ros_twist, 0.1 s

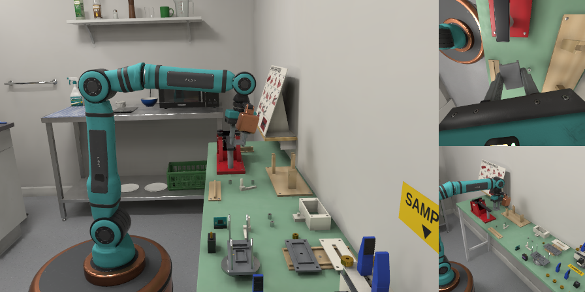R 601 61 158, -12 -3 -99, 90 42 -12, 37. Camera 761 -1204 490, -17 95 -26, 98 17 -3

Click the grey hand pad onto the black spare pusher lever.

twist: {linear: {x: -0.075, y: 0.185, z: 0.004}, angular: {x: -0.15, y: 0.14, z: -0.52}}
gripper: {position: 0.027}
